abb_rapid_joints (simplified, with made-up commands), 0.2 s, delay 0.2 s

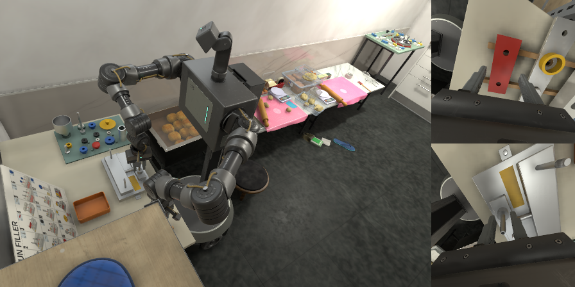R joints 96 -4 -110 104 -70 2 116, 418 5 82, 0 -2 -100, 99 -17 0, 30. L joints 99 40 -123 117 -63 -6 -92, 443 290 53, 0 0 -100, 97 24 0, 67. Torso joints 735. Base. Camera 684 779 1118, -48 -52 -71, -83 53 17
T_ROB_R: MoveAbsJ [96.4,-3.6,-110.0,103.5,-69.9,2.0,116.0], v10, fine, tool0;
T_ROB_R: g_MoveTo 30.1;
T_ROB_L: MoveAbsJ [98.6,39.9,-123.0,117.2,-62.6,-6.1,-92.3], v10, fine, tool0;
T_ROB_L: g_MoveTo 67.0;
Set_torso [735.1];
Set_base [0.0,0.0,0.0];

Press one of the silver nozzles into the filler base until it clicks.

T_ROB_R: MoveAbsJ [103.7,-2.4,-109.1,107.7,-67.5,7.3,118.9], v150, fine, tool0;
T_ROB_L: MoveAbsJ [98.5,39.9,-123.0,117.1,-62.6,-6.1,-92.4], v10, fine, tool0;
Set_base [-0.2,0.0,0.0];
